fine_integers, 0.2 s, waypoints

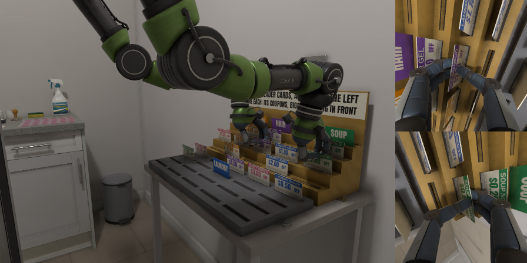R 659 -197 82, 53 15 -83, 85 -10 52, 0, tips 0 8 135, 12 19 147, -12 20 146. L 661 17 83, 53 -15 -84, -85 -9 -52, 5, tips 0 0 141, 12 -21 146, -12 -22 146. Base. Camera 23 -637 305, 50 84 -20, 86 -51 -1
65949,-19742,8207,20238,19006,7398,0,0,849,13476,1151,1908,14694,-1151,2001,14608,66105,1744,8286,-20069,19186,-7318,486,0,46,14073,1152,-2143,14647,-1151,-2158,14622,0,0,0

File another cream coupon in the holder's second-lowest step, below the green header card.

65942,-19743,8209,20237,19007,7397,0,0,930,13444,1151,1419,14533,-1152,1644,14486,66110,1744,8289,-20067,19187,-7316,1775,0,1084,14519,1151,-2486,14674,-1151,-2501,14649,-15,-7,0
